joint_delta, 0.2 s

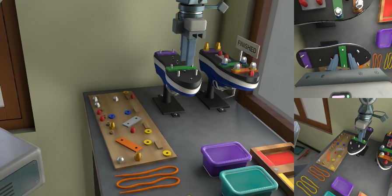R joints 8 43 -17 77 13 61 15, 637 -193 959, 1 0 -100, -67 -74 0, 31. Torso joints 511. Base. Camera -107 -527 1229, 76 47 -44, 54 -84 3

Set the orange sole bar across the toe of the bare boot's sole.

R487466487531500504536500 B500500500
